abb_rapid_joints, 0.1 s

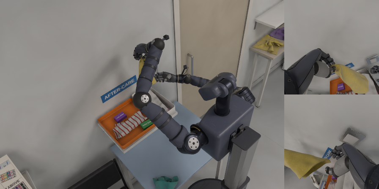R joints 40 34 -40 90 137 -19 15, 631 -56 508, 0 97 24, 100 0 0, 40, tips 15 19 124, 21 74 125, 4 74 125, -13 75 121, -27 77 110. L joints 132 18 -88 73 77 -91 61, 599 68 792, 27 4 -96, -95 -13 -28, 1, tips 17 -41 122, 21 -58 125, 5 -56 125, -12 -53 122, -27 -55 109. Torso joints 880. Base. Camera -460 776 1763, 60 -37 -71, -63 -77 -13
T_ROB_R: MoveAbsJ [39.9,33.6,-40.1,89.9,136.7,-18.7,14.6], vmax, fine, tool0;
T_ROB_R: g_MoveTo 39.8;
T_ROB_R: Set_thumb [15.2,19.4,124.3];
T_ROB_R: Set_index [21.2,74.5,125.1];
T_ROB_R: Set_middle [3.5,73.9,125.3];
T_ROB_R: Set_ring [-12.8,74.8,121.5];
T_ROB_R: Set_little [-27.4,76.9,109.5];
T_ROB_L: MoveAbsJ [132.3,17.6,-88.5,72.9,77.4,-90.7,60.6], vmax, fine, tool0;
T_ROB_L: g_MoveTo 0.6;
T_ROB_L: Set_thumb [17.2,-41.5,122.5];
T_ROB_L: Set_index [21.2,-58.0,124.8];
T_ROB_L: Set_middle [4.6,-56.2,124.6];
T_ROB_L: Set_ring [-12.5,-52.8,121.8];
T_ROB_L: Set_little [-27.3,-55.4,109.4];
Set_torso [879.6];
Set_base [0.0,0.0,0.0];

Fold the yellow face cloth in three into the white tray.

T_ROB_R: MoveAbsJ [39.9,33.6,-40.1,89.9,136.6,-18.7,14.6], vmax, fine, tool0;
T_ROB_R: g_MoveTo 39.7;
T_ROB_R: Set_thumb [15.4,20.0,124.3];
T_ROB_R: Set_index [21.2,74.6,125.1];
T_ROB_R: Set_middle [3.6,74.0,125.2];
T_ROB_R: Set_ring [-12.8,74.9,121.5];
T_ROB_R: Set_little [-27.5,77.1,109.5];
T_ROB_L: g_MoveTo 0.0;
T_ROB_L: Set_thumb [16.6,-46.9,120.5];
T_ROB_L: Set_index [20.6,-53.5,123.7];
T_ROB_L: Set_middle [4.6,-55.3,124.3];
T_ROB_L: Set_ring [-12.5,-52.7,121.8];
